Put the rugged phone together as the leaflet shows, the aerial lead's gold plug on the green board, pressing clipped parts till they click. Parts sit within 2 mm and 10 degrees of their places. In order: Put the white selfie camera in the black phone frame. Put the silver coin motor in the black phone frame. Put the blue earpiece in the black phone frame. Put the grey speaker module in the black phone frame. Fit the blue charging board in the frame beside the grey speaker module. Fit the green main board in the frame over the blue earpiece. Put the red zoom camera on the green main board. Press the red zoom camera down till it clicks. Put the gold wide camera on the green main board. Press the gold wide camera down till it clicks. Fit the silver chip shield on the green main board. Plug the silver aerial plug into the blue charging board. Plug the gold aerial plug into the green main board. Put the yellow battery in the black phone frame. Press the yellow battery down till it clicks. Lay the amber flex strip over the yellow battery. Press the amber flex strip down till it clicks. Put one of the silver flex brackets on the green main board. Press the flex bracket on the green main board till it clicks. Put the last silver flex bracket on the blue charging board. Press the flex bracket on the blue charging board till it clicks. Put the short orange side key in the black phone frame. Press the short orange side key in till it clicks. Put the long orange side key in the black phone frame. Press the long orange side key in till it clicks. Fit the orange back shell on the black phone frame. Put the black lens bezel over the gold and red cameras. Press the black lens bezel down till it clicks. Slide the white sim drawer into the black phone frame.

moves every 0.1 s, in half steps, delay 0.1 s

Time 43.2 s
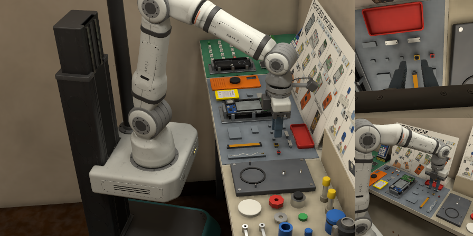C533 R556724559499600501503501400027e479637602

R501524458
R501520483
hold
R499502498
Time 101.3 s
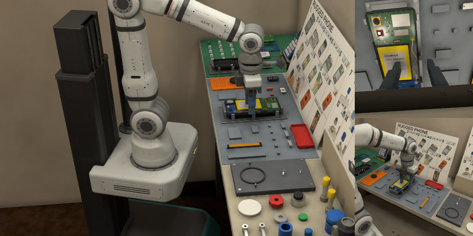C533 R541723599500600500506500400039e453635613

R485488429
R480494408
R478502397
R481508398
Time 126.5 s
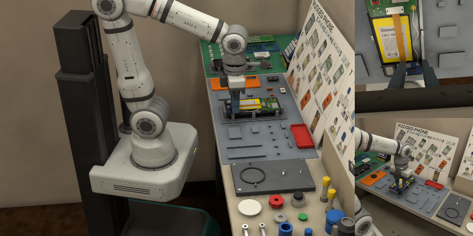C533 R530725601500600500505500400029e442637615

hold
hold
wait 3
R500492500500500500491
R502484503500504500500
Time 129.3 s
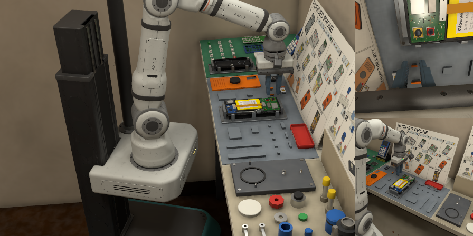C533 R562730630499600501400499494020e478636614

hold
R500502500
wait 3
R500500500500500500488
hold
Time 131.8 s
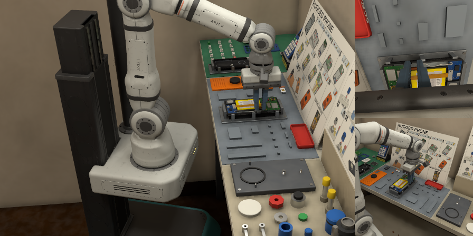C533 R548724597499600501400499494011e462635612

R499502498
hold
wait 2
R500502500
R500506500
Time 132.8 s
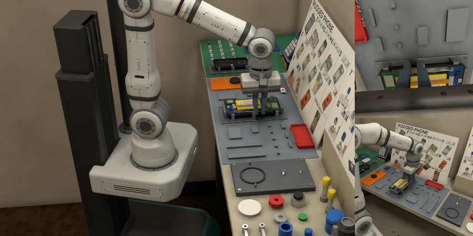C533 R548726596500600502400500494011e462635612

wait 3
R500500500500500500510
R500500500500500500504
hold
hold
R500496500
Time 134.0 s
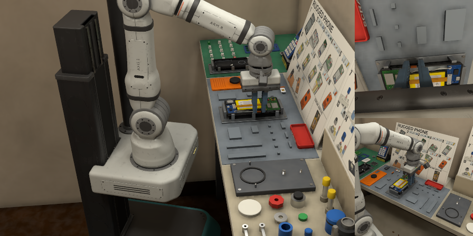C533 R547724596498600501400498494015e461635612

R484504498499500506500
R490508499
R496508501
R500506500
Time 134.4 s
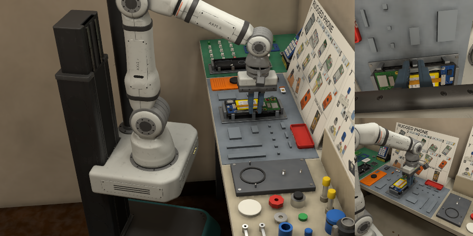C533 R544725596496600501400496494015e460635612

R500506500
hold
R500506500
hold
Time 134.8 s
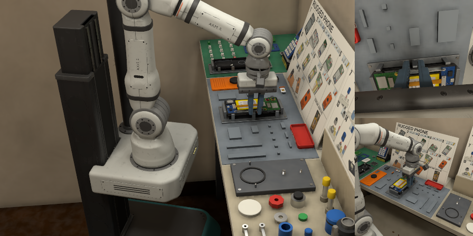C533 R544726596496600501400496494015e461635612

hold
R500504500
R500502500
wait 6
R500494500
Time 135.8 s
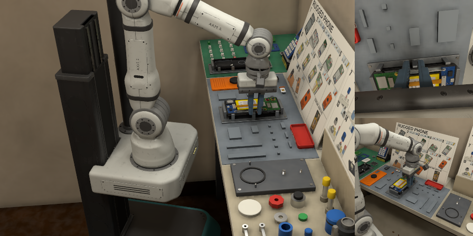C533 R544726596496600501400496494015e461635612

R501486504
R508480519
R515480538
R524486563
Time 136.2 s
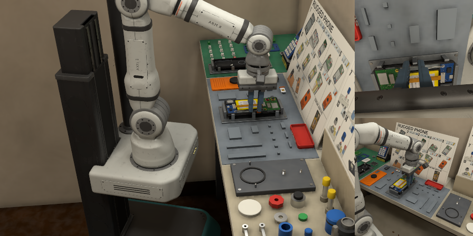C533 R545723598496600501400496494015e460635612

R533490583501500497500
R540496594
R539500596502500496500
R539504596502500496500
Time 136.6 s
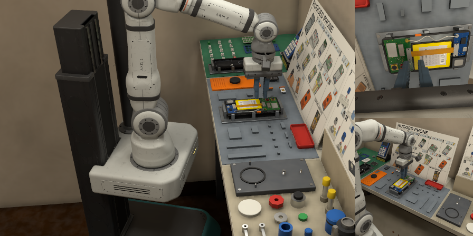C533 R552721616497600500400497494015e466635612

R538508595
R534514585501500497500
R530518571
R518520546
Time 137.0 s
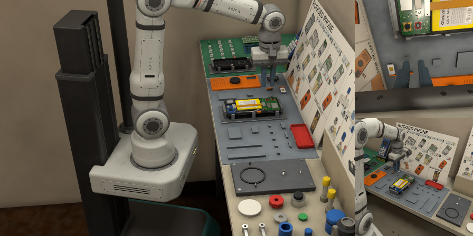C533 R559723633499600500400499494015e473635614

R508522523
R503514508
R502504503502500499500
hold
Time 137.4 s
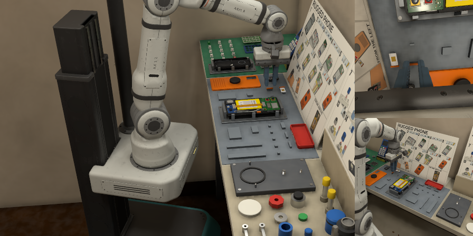C533 R562727640499600500400499494015e478636616

hold
hold
R499504498500500500515
R499508498
R500510500
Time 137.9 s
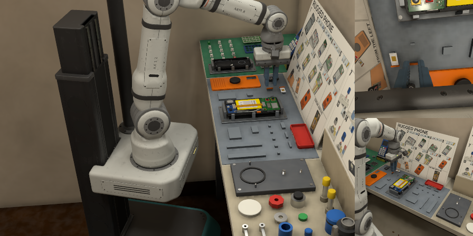C533 R562728640499600501400499494017e478636616

R501510502
R500510500
R500510500
R500510500
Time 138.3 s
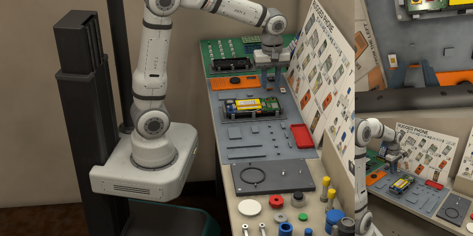C533 R562730640499600501400500494030e479636616

R500510500
hold
R500502500
hold
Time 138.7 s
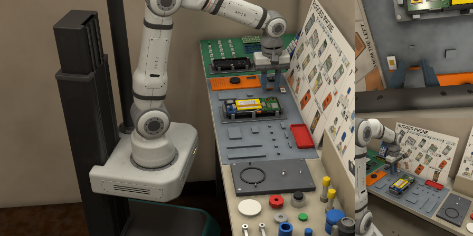C533 R562731640499600501400500494030e479636617

hold
hold
R500500500500500500488
hold
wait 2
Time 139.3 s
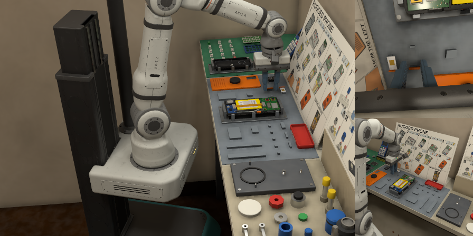C533 R562732640499600501400500494021e479636617

R500500500500500500494
hold
R500496500
R499488498
R498478494
R498470482
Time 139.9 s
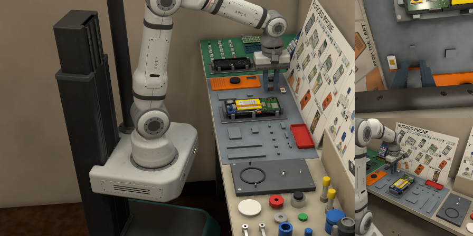C533 R562730640499600501400500494021e478636616

R495466460
R492468433
R491474413
R490484404
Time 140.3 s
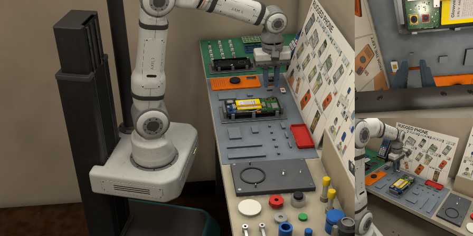C533 R561723629500600501400500494021e472635613

R488492401
R489496400
R489502407
R491508417
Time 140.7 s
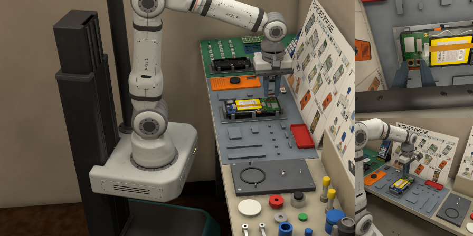C533 R558721608500600502400500494021e469635611

R493512438
R498516463
R499514484
hold
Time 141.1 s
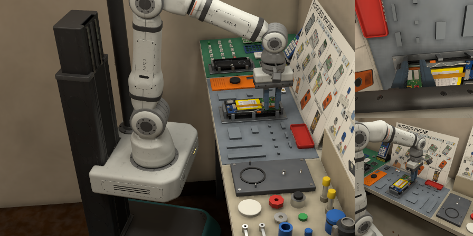C533 R557724597499600501400500494021e470635610

hold
R500500500
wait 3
R500504500
R500506500
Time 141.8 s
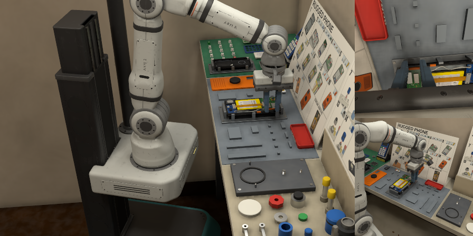C533 R557725597499600501400500494021e470635610

R500506500
R500506500
hold
hold
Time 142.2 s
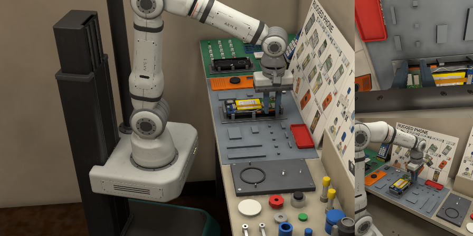C533 R557726597500600501400500494021e471635610

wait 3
R500500500500500500510
R500500500500500500504
hold
hold
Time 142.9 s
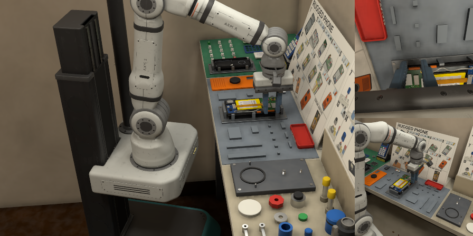C533 R557726597500600501400500494028e471635610

hold
hold
R500496500
R500490500
R493488500498500501500
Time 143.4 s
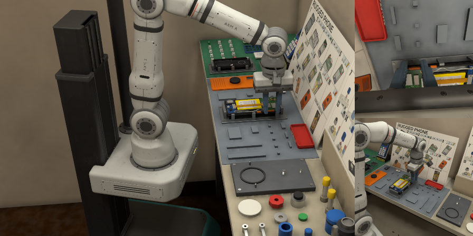C533 R557726597500600501400500494025e470635610

R478490500499500506500
R473498499500500507500
R476504496502500506500
R484508498501500504500
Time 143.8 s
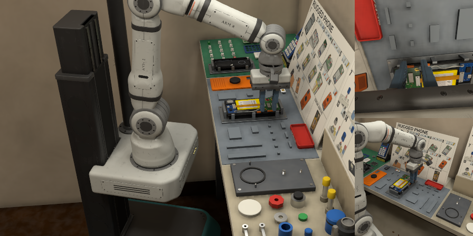C533 R553724596496600501400496494025e468635611

R493508500
R498508501
R500506500
R500504500
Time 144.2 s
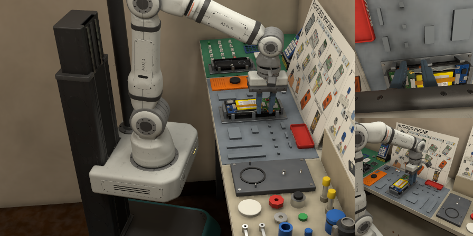C533 R552726596495600501400495494025e468635611

R500504500
hold
R500504500
hold
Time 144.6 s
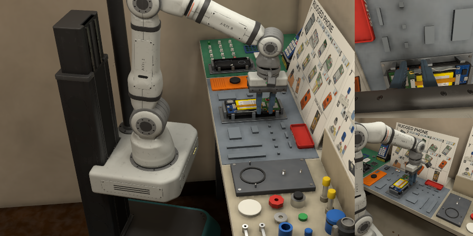C533 R552726596495600501400495494025e468635611

R500502500500500500500
hold
hold
hold
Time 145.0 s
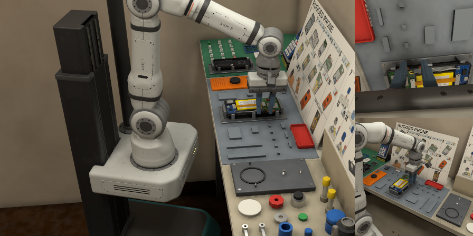C533 R552726596495600501400495494025e468635611

hold
hold
hold
hold
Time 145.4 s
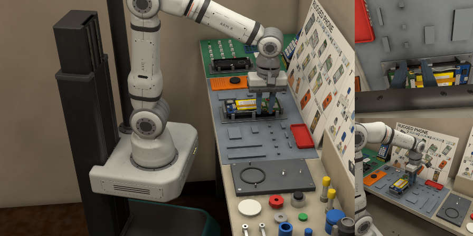C533 R552726596495600501400495494025e468635611

R500492500
R499484503500498500500
R493478522499484498500
R485480546499466498500
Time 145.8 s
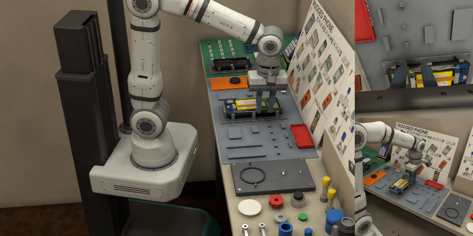C533 R551724597495600501400496492025e466635611

R477484575500446500500
R473488594502430499500
R471492602502422499500
R468496605502420499500
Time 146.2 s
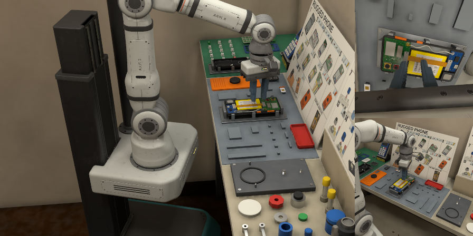C533 R547721611496600499409496458025e460635612

R469502606503420498500
R468504605504422499500
R470506603504422499500
R470510603504422499500
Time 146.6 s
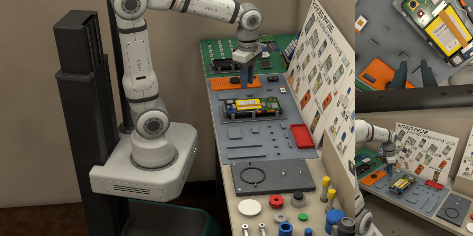C533 R540721636499600498454498411025e456635609

R471516595503430501500
R478520579503440501500
R486524552503460501500
R493524529503480501500
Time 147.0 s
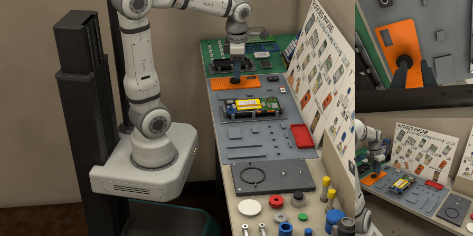C533 R534724655499600499500499400025e459635610

R498516511503492501500
hold
R500500500
hold
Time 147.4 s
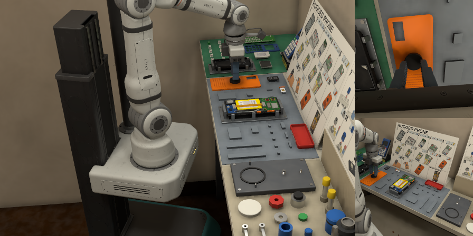C533 R534727657499600500506500400025e460635611

hold
R500504500500500500521
R500508500
R500512500
R500512500
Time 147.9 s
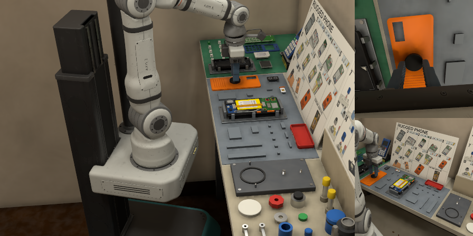C533 R534729657499600500506500400040e461635611

R500512500
R500510500
R500510500
R500510500
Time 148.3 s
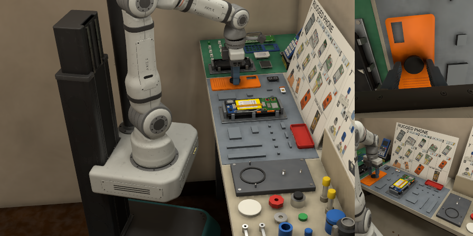C533 R534731657499600500506500400046e462635612

R500506500
hold
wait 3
R500500500500500500483
hold
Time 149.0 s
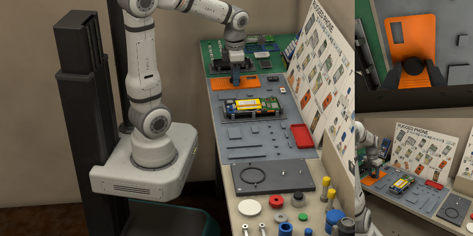C533 R534732657499600500506500400046e462635612

hold
hold
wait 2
R500496500
R500488500500500500490
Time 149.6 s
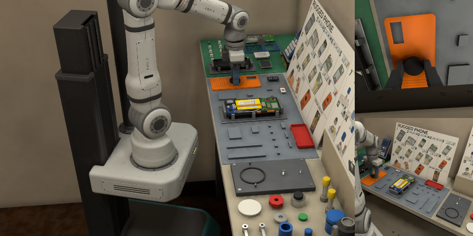C533 R534732657499600500506500400037e462635612

R502476492
R505462478
R510458453
R514462424
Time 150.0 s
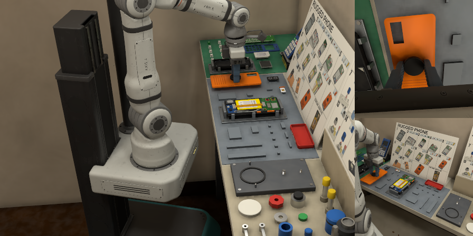C533 R534726654499600500506501400036e458635610

R519470401
R521480393
R523488392
R523494392
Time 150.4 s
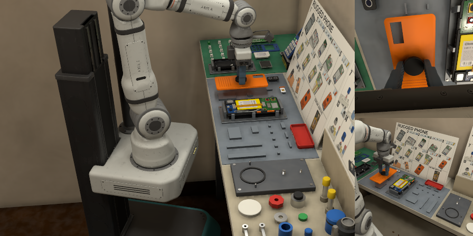C533 R538720633499600501506501400036e452635610

R521498398
R518502407
R514508426
R510514453
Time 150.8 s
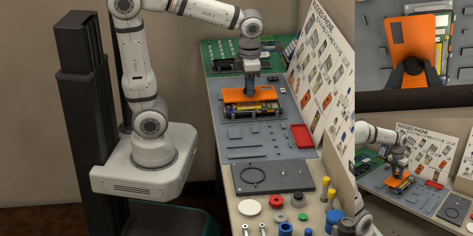C533 R543720612499600501506501400036e454635612

R505514478
R502506492
hold
hold
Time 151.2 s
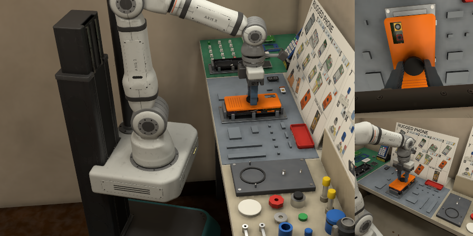C533 R544722608499600500506500400036e455635612

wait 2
R500504500
R500508500
R500508500501500497500
R500506500
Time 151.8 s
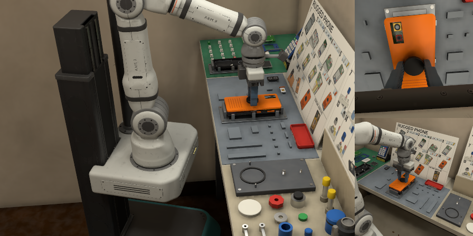C533 R544723608499600500506500400036e455635612

R500508500
R500512500
R500516500
R500522500
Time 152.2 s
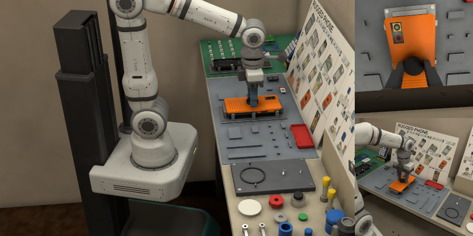C533 R544724608501600500506500400036e455635612

R500524500
R500524500
hold
hold
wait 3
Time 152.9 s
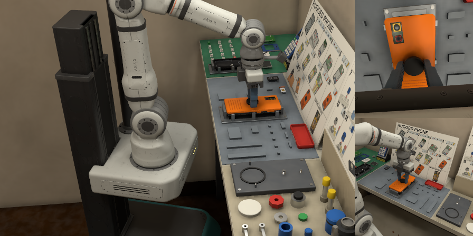C533 R544724608501600500506500400036e455635612

R500516500
R500506500
R500502500
R500498500
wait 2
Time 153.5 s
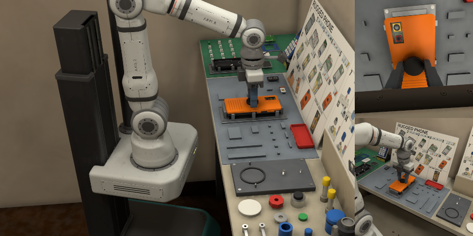C533 R544724608501600500506500400036e455635612

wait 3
R500498500501500502510
R500498500501500502505
hold
hold
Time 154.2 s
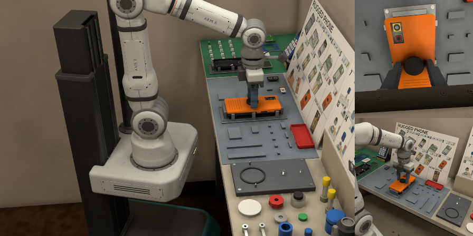C533 R544724608500600501506501400045e455635612

hold
hold
R500494500
R500488500
R503480508
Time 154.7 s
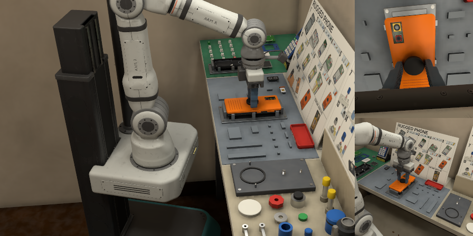C533 R544723608500600501506501400041e455635612

R510472522
R521472546
R533478572
R541486588
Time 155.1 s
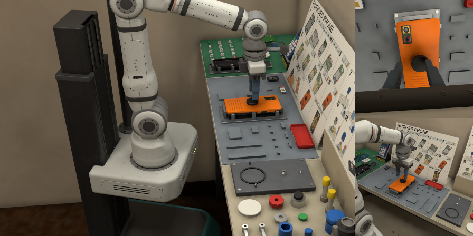C533 R547718615500600501506501400041e458635612

R542492594
R542498597500502500500
R542506597
R544512596
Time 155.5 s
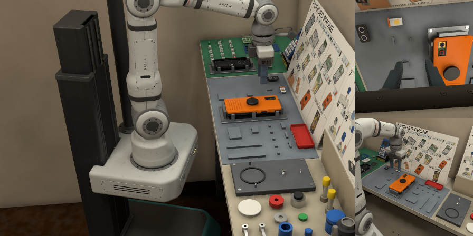C533 R556716635500600500506500400041e470635614

R542520594
R539528585
R533536572
R523538550
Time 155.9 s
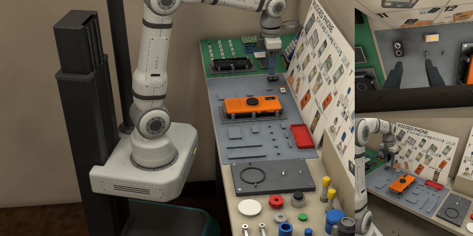C533 R564721654500600500505500400041e483637621

R511536524501500502500
R504524507
R501512502
hold
